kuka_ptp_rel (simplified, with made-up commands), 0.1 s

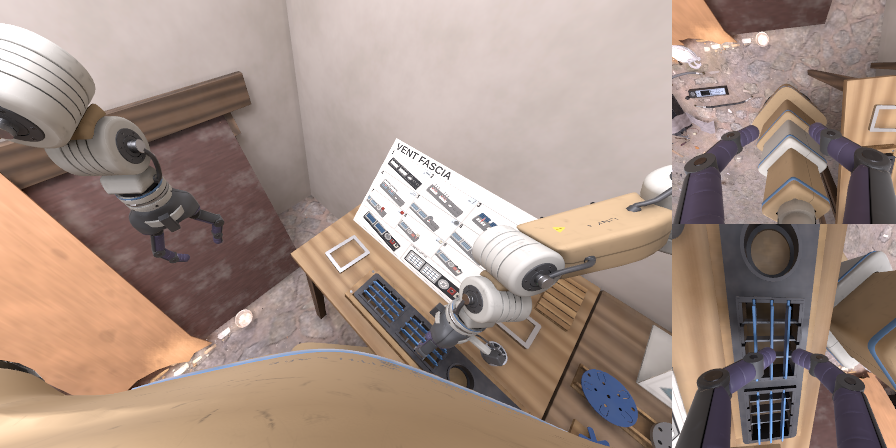R joints 82 30 -118 134 -63 -23 52, 184 -192 80, -11 11 -99, -71 69 15, 15, tips 0 -16 146, 0 15 146. L joints 112 50 -102 133 -84 12 -55, 294 298 248, 0 0 -100, 67 -74 0, 50, tips 0 34 146, 0 -33 147. Torso joints 606. Base. Camera 89 6 645, 58 5 -81, 8 -100 0

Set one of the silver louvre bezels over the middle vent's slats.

R: PTP_REL {A1 1.09, A2 -2.33, A3 -0.18, A4 -0.01, A5 -2.05, A6 -0.24, A7 2.24}
R: GRIP(71.9)
R: SET_thumb({thumb_x 0.0, thumb_y -11.8, thumb_z 0.2})
R: SET_index({index_x 0.0, index_y 11.5, index_z 0.0})
L: GRIP(50.1)
